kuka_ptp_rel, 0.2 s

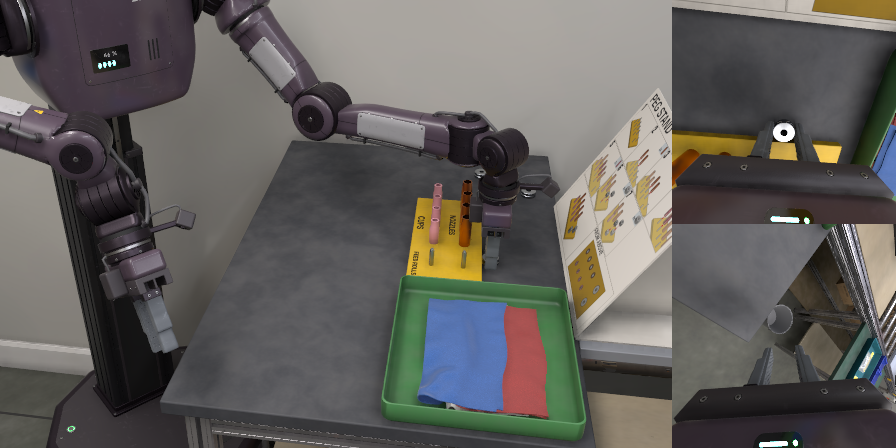R joints 101 46 -117 107 -52 -26 55, 574 -193 943, 53 0 -85, 85 0 53, 31. L joints 39 14 20 53 -23 -94 41, 607 426 842, 0 0 -100, 68 -74 1, 29. Torso joints 760. Base. Camera 1357 -510 1604, -68 53 -51, 62 79 -1

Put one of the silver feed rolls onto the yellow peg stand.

L: PTP_REL {A1 0.01, A2 -0.09, A3 0.12, A4 0.37, A5 -0.05, A6 -0.37, A7 0.00}
L: GRIP(0.3)
